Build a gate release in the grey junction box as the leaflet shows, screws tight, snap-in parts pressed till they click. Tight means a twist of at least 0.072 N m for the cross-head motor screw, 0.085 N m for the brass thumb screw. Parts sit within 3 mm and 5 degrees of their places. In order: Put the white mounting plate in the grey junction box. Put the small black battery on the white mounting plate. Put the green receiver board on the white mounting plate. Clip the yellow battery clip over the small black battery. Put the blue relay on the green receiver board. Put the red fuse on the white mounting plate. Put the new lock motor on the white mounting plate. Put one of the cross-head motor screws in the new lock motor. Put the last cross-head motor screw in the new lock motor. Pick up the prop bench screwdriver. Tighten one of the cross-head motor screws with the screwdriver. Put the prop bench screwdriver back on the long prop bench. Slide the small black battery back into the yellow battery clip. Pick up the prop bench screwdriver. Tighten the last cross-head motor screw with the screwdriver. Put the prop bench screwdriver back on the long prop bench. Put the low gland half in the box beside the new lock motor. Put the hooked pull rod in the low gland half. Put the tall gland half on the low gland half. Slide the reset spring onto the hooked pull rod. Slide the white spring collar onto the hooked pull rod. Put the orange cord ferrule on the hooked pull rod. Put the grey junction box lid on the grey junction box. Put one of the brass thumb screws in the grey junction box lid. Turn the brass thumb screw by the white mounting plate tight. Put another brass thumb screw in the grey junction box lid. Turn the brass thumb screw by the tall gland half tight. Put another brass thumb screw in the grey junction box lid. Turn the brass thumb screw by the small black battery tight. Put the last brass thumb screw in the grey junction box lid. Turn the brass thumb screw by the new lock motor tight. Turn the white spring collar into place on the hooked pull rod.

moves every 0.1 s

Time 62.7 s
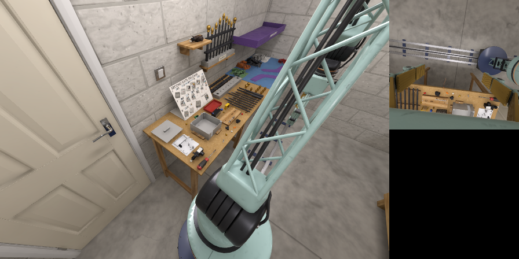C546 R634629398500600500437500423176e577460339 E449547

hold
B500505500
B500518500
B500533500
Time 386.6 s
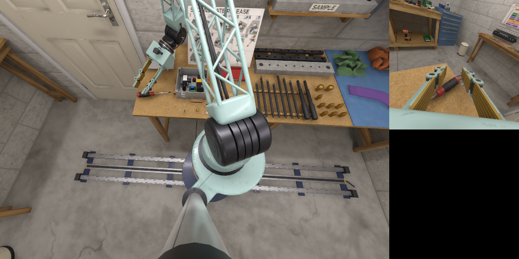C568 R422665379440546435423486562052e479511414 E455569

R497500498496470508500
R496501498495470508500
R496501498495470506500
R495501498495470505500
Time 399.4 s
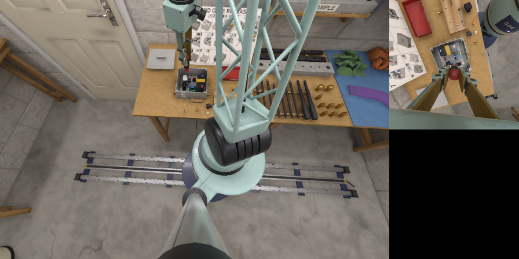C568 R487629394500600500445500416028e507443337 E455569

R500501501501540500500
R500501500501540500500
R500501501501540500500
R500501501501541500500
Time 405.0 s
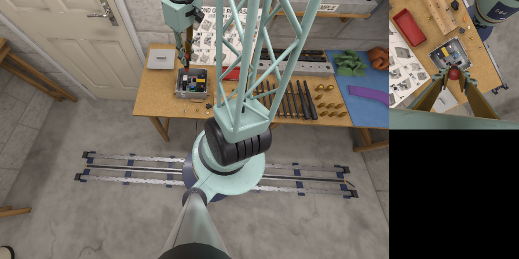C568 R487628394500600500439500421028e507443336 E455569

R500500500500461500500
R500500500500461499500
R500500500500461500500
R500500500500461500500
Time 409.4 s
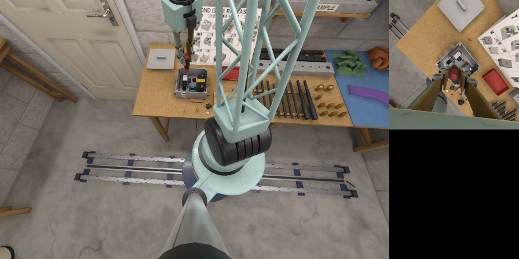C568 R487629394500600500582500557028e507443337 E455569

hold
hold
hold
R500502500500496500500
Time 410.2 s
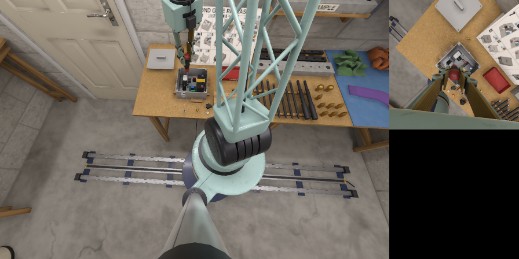C568 R487629394500600500582500558028e507443337 E455569

R500498500500497500500
R500500501500483500500
R500500500500469500500
R500499500500462500500
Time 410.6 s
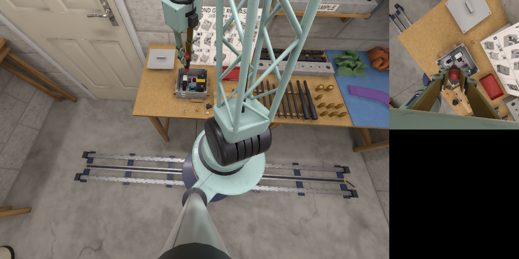C568 R487629394500600500564500576028e507443336 E455569

R500499500500461500500
R500500500500462500500
R500500500500462500500
R500500500500461500500
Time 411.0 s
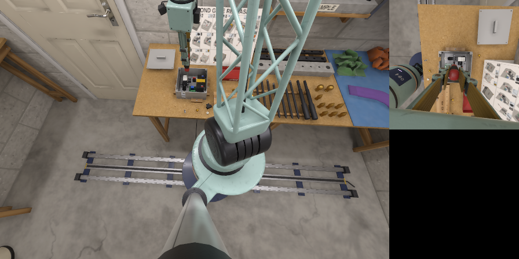C568 R487628394500600500510500600028e507443336 E455569

R500500500500461500500
R500500500500462500500
R500500500500462500500
R500500500500461500500
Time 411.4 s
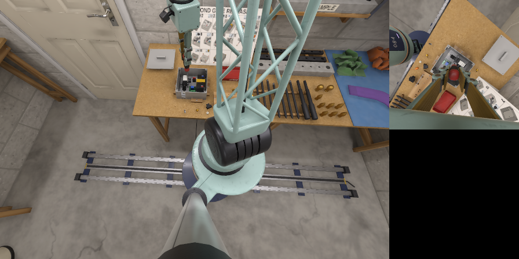C568 R487629394500600500452500588028e507443336 E455569

R500500500500459500500
R500500500500459499500
R500500500500459499500
R500499500500460500500
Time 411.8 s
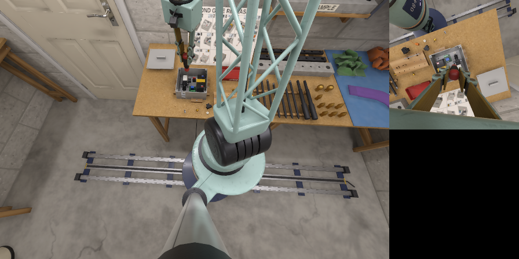C568 R487629394500600500413500550028e507443336 E455569

R500499500500460500500
R500500500500461500500
R500500500500462500500
R500500500500462500500
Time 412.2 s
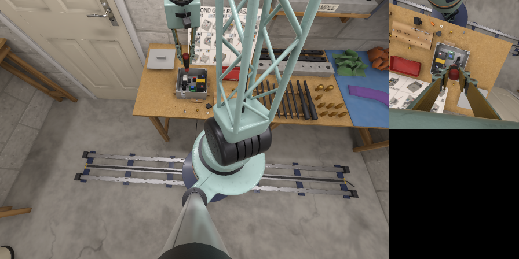C568 R487629394500600500401500484028e507443336 E455569

R500500500500461500500
R500500500500461499500
R500499500500461499500
R500499500500461500500
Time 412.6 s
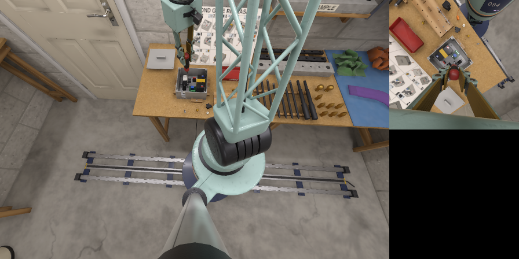C568 R487628394501600500423501436028e507443336 E455569

R500500500500461500500
R500500500500461500500
R500500500500461500500
R501500500500462500500
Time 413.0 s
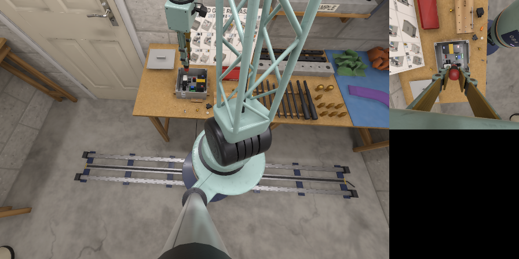C568 R487628394500600500473501404028e507443336 E455569

R500500500500461500500
R500500500500461500500
R500500500500461500500
R500499500500462500500
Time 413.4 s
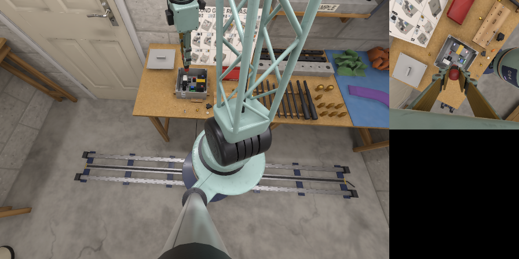C568 R487629394500600500539500408028e507443336 E455569

R500499500500473500500
R500500500500489500500
R500502500
R500504500
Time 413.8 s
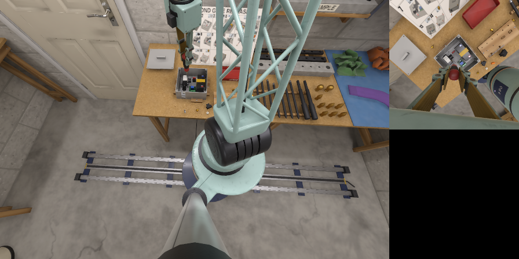C568 R487629394500600500561500420028e507443336 E455569

R500504500500512500500
R500502500500529500500
R500502500501538500500
R500502500500540500500
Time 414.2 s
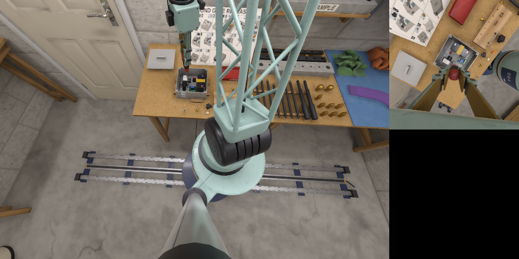C568 R487629394500600500536500407028e507443337 E455569

R500502500500540500500
R500502500500540500500
R500502500501540500500
R500502500500540500500
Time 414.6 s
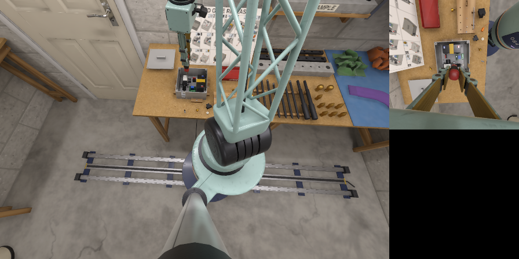C568 R487629394500600500476500403028e507443337 E455569

R500502500500540500500
R500502500500541500500
R500502500501540500500
R500502500500540500500
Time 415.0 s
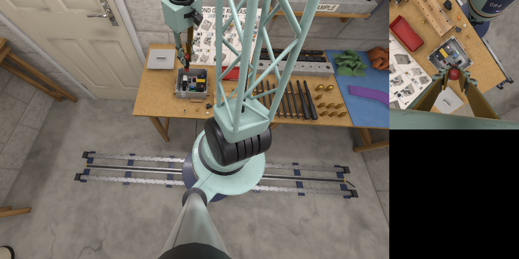C568 R487629394500600500420500440028e507443337 E455569

R500502500500540500500
R500502500500540500500
R500502500500540500500
R500502500500540500500
